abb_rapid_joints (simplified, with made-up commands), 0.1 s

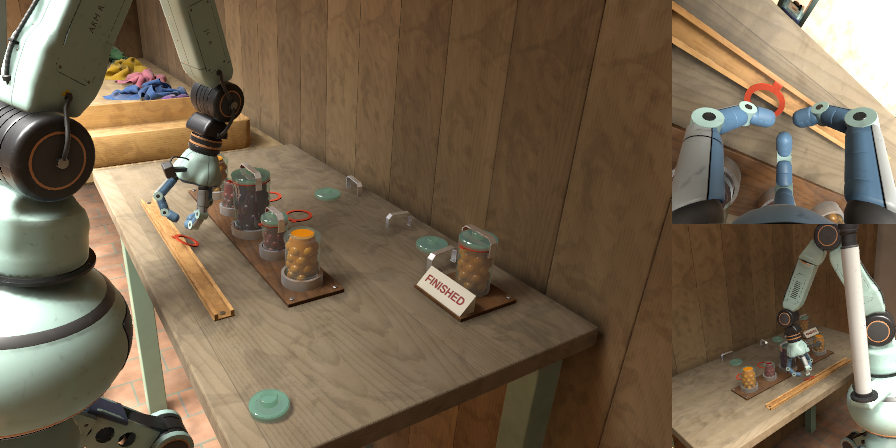R joints -27 16 134 7 38 -75, 193 156 36, -33 0 -94, -10 99 3, 22, tips 0 -19 133, 16 9 132, -16 10 132. Torso joints 216. Base. Camera -39 -840 491, 45 79 -42, 87 -49 2
MoveAbsJ [-27.0,15.9,134.4,6.8,38.3,-74.9], v10, fine, tool0;
g_MoveTo 21.8;
Set_thumb [0.0,-19.0,132.6];
Set_index [16.4,9.3,132.0];
Set_middle [-16.2,9.6,132.5];
Set_torso [215.9];
Set_base [0.0,0.0,0.0];

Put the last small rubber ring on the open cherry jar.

MoveAbsJ [-27.1,17.0,134.5,6.7,36.8,-75.8], v80, fine, tool0;
g_MoveTo 22.0;
Set_thumb [0.0,-18.3,131.8];
Set_index [16.8,9.4,132.1];
Set_middle [-16.6,9.3,132.1];
Set_base [0.0,-0.1,0.0];
